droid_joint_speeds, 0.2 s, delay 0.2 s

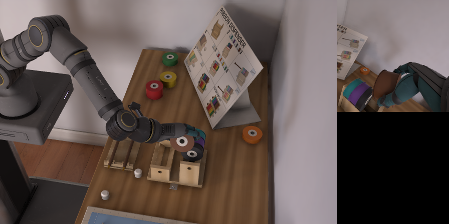R joints 6 44 -27 83 -86 -55 98, 630 -97 200, 23 43 -87, 95 9 30, 62, tips 14 3 105, 18 77 106, 4 78 105. Torso joints 574. Base. Camera 724 -825 1024, -13 70 -70, 98 18 0

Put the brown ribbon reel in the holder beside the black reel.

[0.22, 0.47, 0.24, -0.40, 0.24, -0.25, 0.14, 0.41, 0.000, 0.000, 0.000, 0.000, 0.000, 0.000, 0.000, 0.000, 0.000, 0.000, 0.000, 0.000, 0.00]
